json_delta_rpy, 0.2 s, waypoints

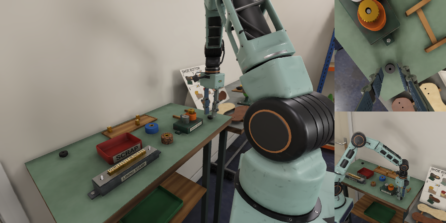R 260 -432 39, 0 0 -100, 84 -54 0, 38. Base. Camera 92 330 343, 44 -82 -36, -89 -45 -5

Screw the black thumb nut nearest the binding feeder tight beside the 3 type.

{"arm": {"position": {"x": 0.2, "y": 1.0, "z": -7.0}}, "base": {"forward": -0.1, "left": 0.2, "turn_left": 0.0}}
